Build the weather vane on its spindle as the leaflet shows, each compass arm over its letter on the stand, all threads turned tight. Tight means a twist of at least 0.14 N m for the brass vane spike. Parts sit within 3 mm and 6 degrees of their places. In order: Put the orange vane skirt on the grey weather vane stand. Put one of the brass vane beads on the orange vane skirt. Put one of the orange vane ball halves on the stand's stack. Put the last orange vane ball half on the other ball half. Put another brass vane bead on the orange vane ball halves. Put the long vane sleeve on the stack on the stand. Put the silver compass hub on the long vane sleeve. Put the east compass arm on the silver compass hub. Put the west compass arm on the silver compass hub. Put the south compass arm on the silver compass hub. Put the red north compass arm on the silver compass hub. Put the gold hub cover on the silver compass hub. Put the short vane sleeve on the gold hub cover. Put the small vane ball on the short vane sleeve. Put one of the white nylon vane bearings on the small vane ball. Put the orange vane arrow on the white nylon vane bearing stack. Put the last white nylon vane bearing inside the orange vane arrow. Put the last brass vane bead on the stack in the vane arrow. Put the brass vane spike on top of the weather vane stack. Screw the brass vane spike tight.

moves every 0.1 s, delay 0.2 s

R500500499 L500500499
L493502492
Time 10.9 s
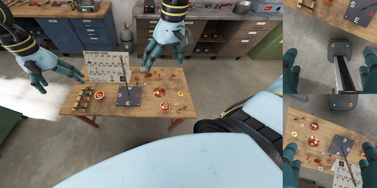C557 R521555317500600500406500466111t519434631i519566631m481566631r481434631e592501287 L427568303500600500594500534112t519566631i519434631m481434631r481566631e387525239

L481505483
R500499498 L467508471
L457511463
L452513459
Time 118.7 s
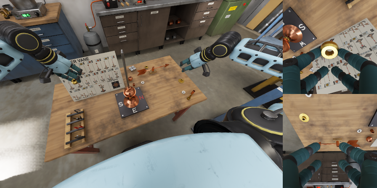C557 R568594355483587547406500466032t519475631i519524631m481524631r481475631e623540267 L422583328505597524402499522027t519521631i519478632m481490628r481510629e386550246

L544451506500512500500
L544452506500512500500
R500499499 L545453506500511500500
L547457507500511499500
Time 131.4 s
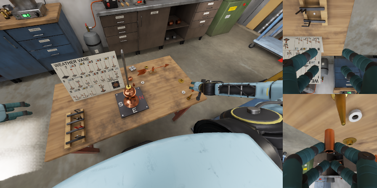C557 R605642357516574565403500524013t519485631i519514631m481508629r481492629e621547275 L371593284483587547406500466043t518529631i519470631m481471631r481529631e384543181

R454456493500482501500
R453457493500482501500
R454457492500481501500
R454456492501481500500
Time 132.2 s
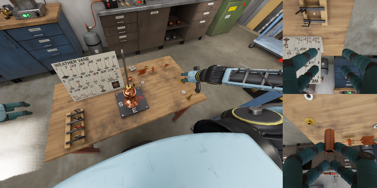C557 R572611352488574566402501482013t519485631i519514631m481508629r481492629e623534265 L371593284483587547406500466043t518529631i519470631m481471631r481529631e384543182

R454456492500481501500
R453456492500481501500e500503506
R454456492500482501500e500511511
R454456492500482501500
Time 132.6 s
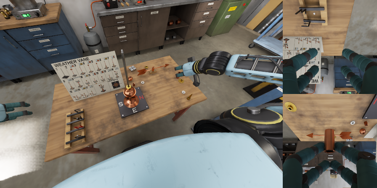C557 R556595350474575561408500460013t519485631i519514631m481508629r481492629e622531264 L371593284483587547406500466043t518529631i519470631m481471631r481529631e384543182

R454456492500481501500
R453456492500481501500
R454456492500481501500
R454456493501482501500
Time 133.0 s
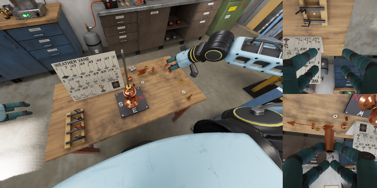C557 R539580347461575554419500441013t519485631i519514631m481508629r481492629e622535270 L371593284483587547406500466043t518529631i519470631m481471631r481529631e384543182

R454456492501482501500
R454456492500482500500e462534560
R455455492500482500500
R454456491500482500500
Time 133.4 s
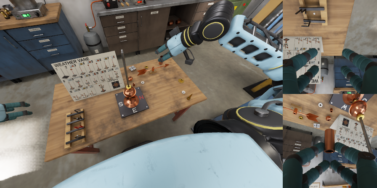C557 R522564344450574544434500425013t519485631i519514631m481508629r481492629e616548286 L371593284483587547406500466043t518529631i519470631m481471631r481529631e384543181

R454457491501482501500
R453459491501482501500
R451462491501481501500
R447472490500479500500
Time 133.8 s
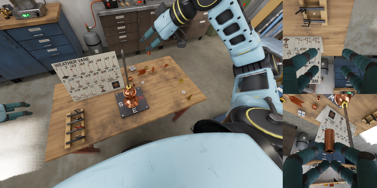C557 R506549341441575531453500412013t519485631i519514631m481508629r481492629e599555306 L371594284483587547406500466043t518529631i519470631m481471631r481529631e384543181

R446482489500478501500
R453492490501481501500
R465498493501486501500
R481501496501492501500
